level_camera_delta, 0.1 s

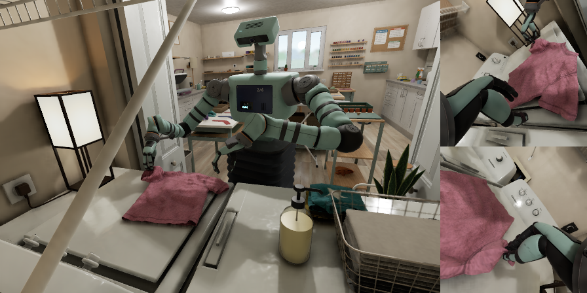R -317 385 816, -9 98 -17, -12 -17 -98, 0, tips 12 30 106, 18 40 105, 3 39 106. L -5 352 699, -17 98 -5, 95 18 26, 35, tips 13 -16 104, 18 -63 105, 4 -64 105. Base. Camera 470, -2 35 94, 100 6 0

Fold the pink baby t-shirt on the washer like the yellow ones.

R518493497500499504500t503529487i497484492m501490494 L500500500t500500500i500500500m500501500 B500500500
